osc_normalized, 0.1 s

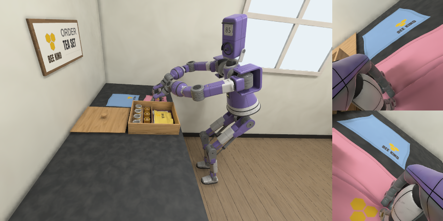R 616 -279 14, 2 0 -100, 100 -3 2, 3, tips 17 37 122, 21 55 124, 4 55 124, -13 54 122. L 620 -97 14, 3 -1 -100, -100 3 -3, 9, tips 16 -37 123, 21 -52 125, 4 -71 125, -12 -60 122. Base. Camera 715 1122 648, -13 -86 -49, -99 10 10

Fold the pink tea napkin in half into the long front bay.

[0.000, 0.000, 0.000, 0.000, 0.000, 0.000, 1.00, 0.000, 0.008, -0.002, 0.001, -0.005, -0.006, 0.000, -0.004, -0.007, 0.000, -0.006, 0.000, 0.000, 0.000, 0.000, 0.000, 0.000, 0.000, 1.00, -0.001, -0.006, 0.005, -0.003, 0.008, 0.001, 0.000, 0.000, 0.000, 0.000, 0.000, 0.000, 0.000, 0.000, 0.000]
